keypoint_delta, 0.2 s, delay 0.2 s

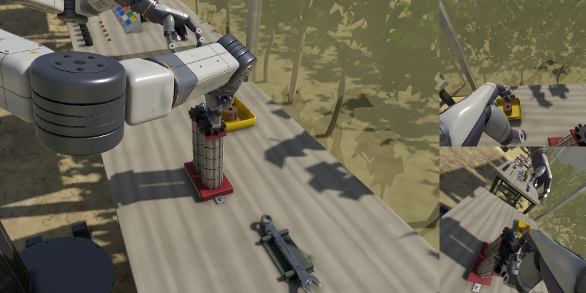R -10 459 701, 0 100 -1, -20 1 98, 13, tips 18 27 106, 17 67 108, 7 44 74, -9 40 66, -22 39 59. L -87 385 961, 36 82 -45, -78 0 -62, 69, tips 15 -5 124, 24 -89 126, 6 -89 125, -10 -40 66, -21 -39 59. Base. Camera 677, 1 61 79, 100 -1 0

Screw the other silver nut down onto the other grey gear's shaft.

R498501501518500524480499483t500502500i500498500m500500500r500500500l500500499 L500500501504500502497501496t500500500i500500500m500499500r500500500l500500499 B500500500
